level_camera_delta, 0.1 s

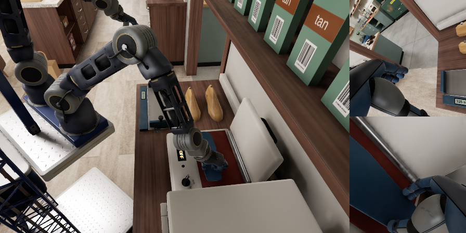R 151 708 431, -1 100 0, 100 1 1, 49, tips 11 11 105, 20 71 105, 6 73 105, -9 36 47. L -201 436 969, 0 100 0, -62 0 -78, 81, tips 13 10 103, 18 -89 104, 3 -89 105, -11 -90 102. Camera 1747, 1 71 71, 100 -1 0

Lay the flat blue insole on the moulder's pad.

R533516511500499499485t504531491i499483498m500485497r500500500 L500500500
